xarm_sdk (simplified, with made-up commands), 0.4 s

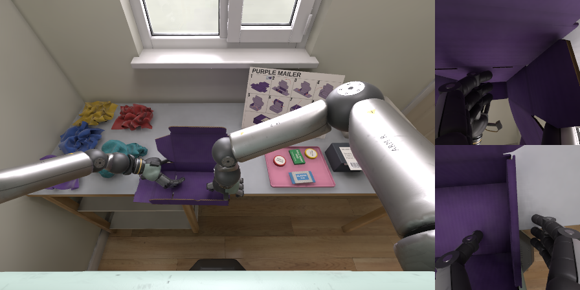R 438 -31 796, 23 -2 -97, -2 -100 1, 83, tips 0 -52 145, 23 49 147, 0 48 147, -23 49 147. L 509 161 798, 14 -82 -55, 99 8 14, 54, tips 0 39 145, 23 -34 144, 0 -33 147, -23 -33 147. Base. Head 0 52. Camera 126 0 1480, 62 0 -79, 0 -100 0
right.set_servo_cartesian([438.0, -31.1, 796.5, 179.3, -13.6, -0.9])
right.set_gripper_position(560)
right.move_thumb(0.0, -52.5, 144.9)
right.move_index(23.0, 49.0, 146.9)
right.move_middle(0.0, 48.3, 146.7)
right.move_ring(-23.0, 48.6, 146.8)
left.set_servo_cartesian([509.4, 161.5, 798.5, 166.1, 55.2, 83.0])
left.set_gripper_position(365)
left.move_thumb(0.0, 38.8, 145.3)
left.move_index(23.0, -33.6, 144.1)
left.move_middle(0.0, -33.1, 146.8)
left.move_ring(-23.0, -33.1, 146.8)
base.move(0.0, 0.0, 0.0)
head.move(-0.1, 52.0)

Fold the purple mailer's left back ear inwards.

right.set_servo_cartesian([450.4, -21.6, 791.6, 175.4, -15.0, -0.4])
right.set_gripper_position(550)
right.move_thumb(0.0, -50.5, 145.0)
right.move_index(23.0, 49.4, 146.9)
right.move_middle(0.0, 47.9, 146.5)
right.move_ring(-23.0, 48.6, 146.7)
left.set_servo_cartesian([508.7, 165.7, 783.3, 164.1, 54.1, 81.5])
left.set_gripper_position(350)
left.move_thumb(0.0, 37.0, 145.2)
left.move_index(23.0, -34.8, 146.5)
left.move_middle(0.0, -33.4, 147.1)
left.move_ring(-23.0, -33.4, 147.1)
base.move(0.1, 0.0, 0.0)
head.move(-0.2, 51.9)
